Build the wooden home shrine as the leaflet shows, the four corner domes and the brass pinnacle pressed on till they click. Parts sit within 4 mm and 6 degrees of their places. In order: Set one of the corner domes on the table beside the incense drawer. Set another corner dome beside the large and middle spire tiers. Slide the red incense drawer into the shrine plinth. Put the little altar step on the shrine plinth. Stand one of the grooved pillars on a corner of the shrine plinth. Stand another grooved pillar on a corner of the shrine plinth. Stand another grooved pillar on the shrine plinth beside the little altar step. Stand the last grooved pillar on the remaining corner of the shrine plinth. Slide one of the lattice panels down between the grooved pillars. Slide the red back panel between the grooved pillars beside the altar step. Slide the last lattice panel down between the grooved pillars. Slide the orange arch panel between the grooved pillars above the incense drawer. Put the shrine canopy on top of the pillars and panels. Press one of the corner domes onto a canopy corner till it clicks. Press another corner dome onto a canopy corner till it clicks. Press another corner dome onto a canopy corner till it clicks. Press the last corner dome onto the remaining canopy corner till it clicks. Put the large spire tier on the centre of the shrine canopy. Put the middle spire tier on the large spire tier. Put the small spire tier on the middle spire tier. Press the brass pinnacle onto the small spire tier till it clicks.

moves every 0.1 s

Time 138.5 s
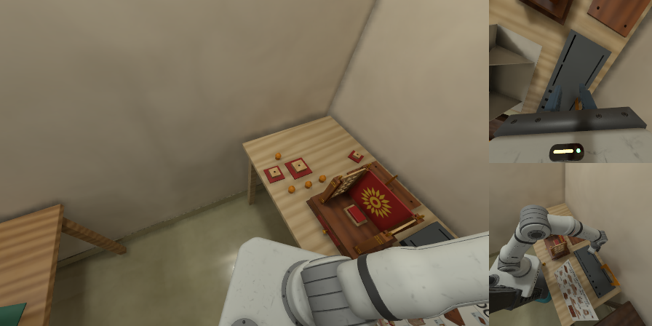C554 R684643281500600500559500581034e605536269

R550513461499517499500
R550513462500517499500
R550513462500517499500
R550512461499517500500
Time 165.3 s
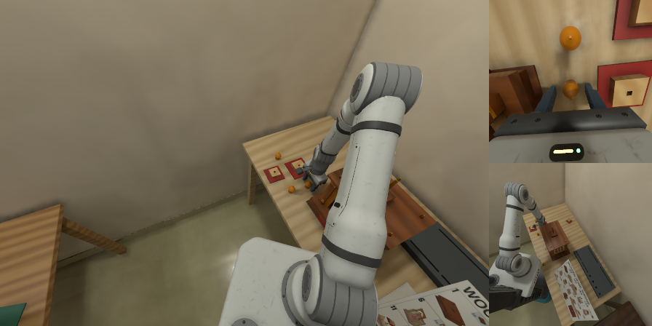C554 R577704371501600501464500593056e568558338

R500506500
hold
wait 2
R500500499500500500460
R500500499500500500460
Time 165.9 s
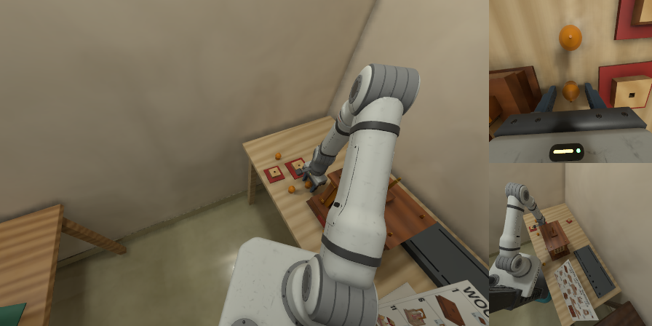C554 R577705371501600501464499593056e568559339

R500500500500500500460
R500499500500500500460
R500499500500500500460
R500500500500500500467
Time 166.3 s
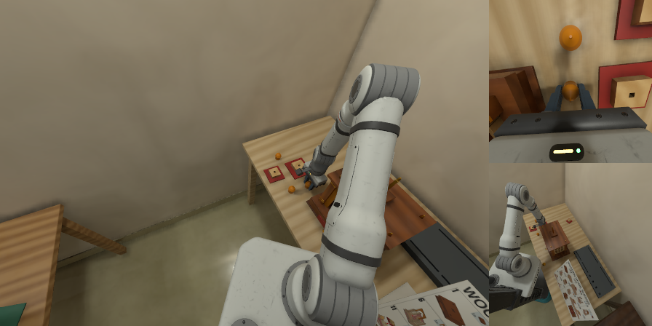C554 R577704371501600501464500593031e568559339

R500500500
hold
R500493500
R500480499
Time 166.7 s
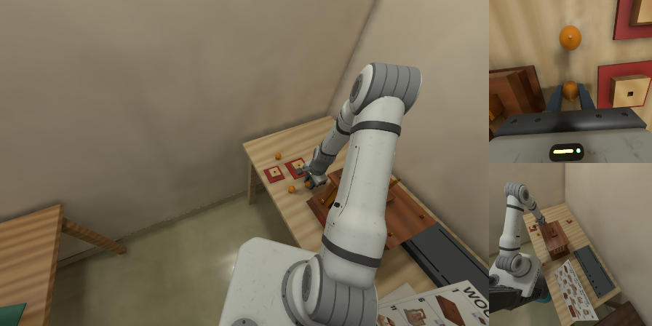C554 R577704371501600501464500593030e568558339

R500464498
R500450497
R501441496
R501437496
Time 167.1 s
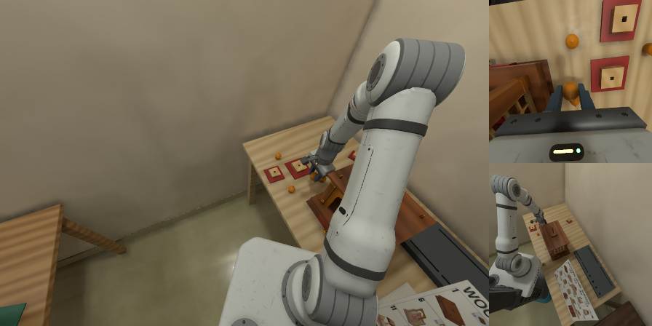C554 R577680369501600501464499593030e565543327

R501437495
R502437494
R502437491
R503437488
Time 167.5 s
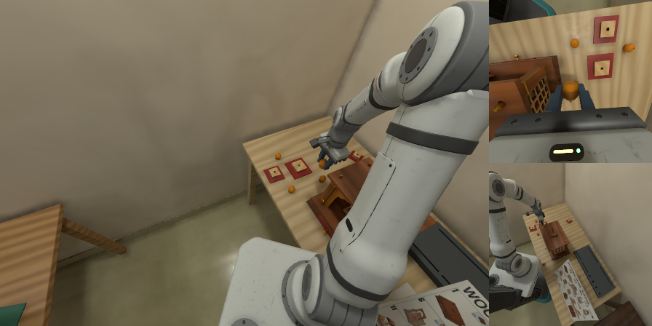C554 R578653366501600501464499593030e560528307

R504441481499499500500
R507448471
R509461461499499501500
R511477456500498501500
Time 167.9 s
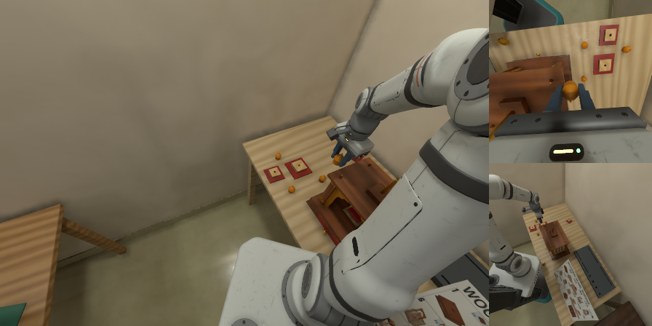C554 R581633352500600501462499593030e555519286

R509493462
R506506477
R503510491499500499500
R501506498
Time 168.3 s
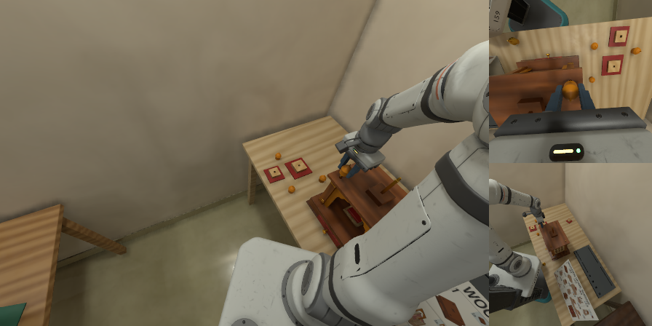C554 R584634343501600500461500592030e553517277

hold
hold
hold
R500504501
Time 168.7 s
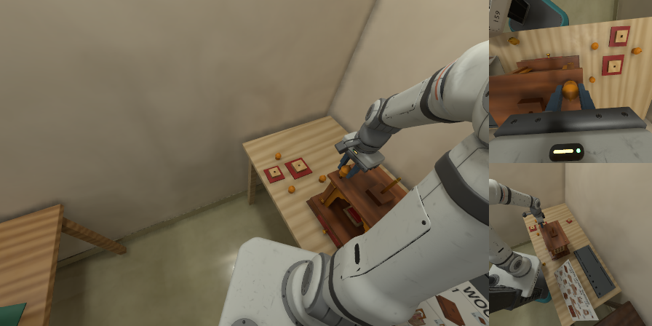C554 R584634343501600500461500592030e553517278

R500507500
R501508500
R501507500
R500507500
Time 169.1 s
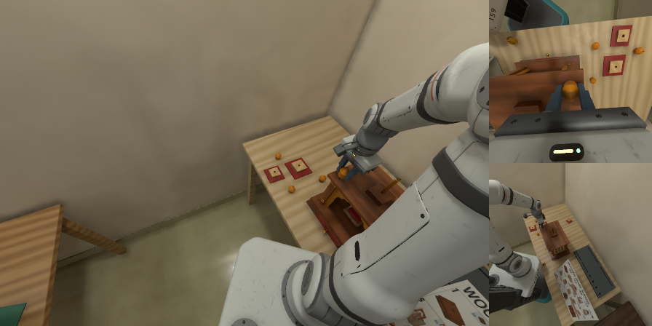C554 R584638343501600500461500592030e554517280

R500506500
R500506500
R500506500
R500506500
